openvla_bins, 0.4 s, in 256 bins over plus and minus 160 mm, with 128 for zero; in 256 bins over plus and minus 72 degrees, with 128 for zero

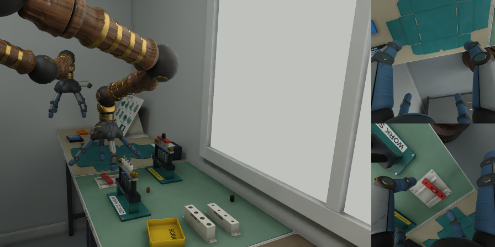R -334 163 1238, -4 98 19, -52 -18 83, 119, tips 0 -69 179, 144 0 160, 0 69 179, -144 0 160. L -622 -60 1550, -4 98 20, 88 13 -46, 195, tips 0 110 179, 110 0 179, 0 -110 179, -110 0 179. Camera 520, 4 -98 -20

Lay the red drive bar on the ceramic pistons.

124 157 138 128 125 128 155 128 128 128 128 128 128 128 128 128 128 128 128 128 128 128 128 128 128 255 128 128 128 128 128 128 128 128 128 128 128 128
